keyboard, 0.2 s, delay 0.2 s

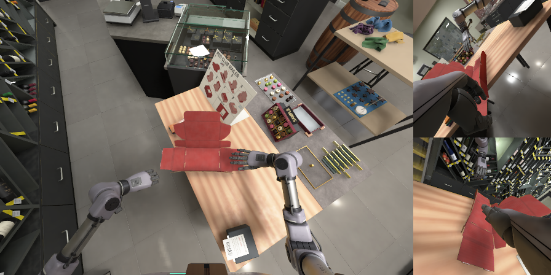R 224 743 164, -9 100 4, -97 -10 24, 29, tips 55 104 74, 30 143 97, 5 153 102, -20 144 98, -44 122 85. L -286 746 80, 3 97 23, -94 10 -32, 32, tips 15 -23 124, 23 -70 125, 5 -70 125, -13 -70 121, -33 -71 109. Base. Head 0 66. Camera 1729, 0 91 41, 100 0 0

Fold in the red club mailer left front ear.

R> a14 f25 w10 q3 l1
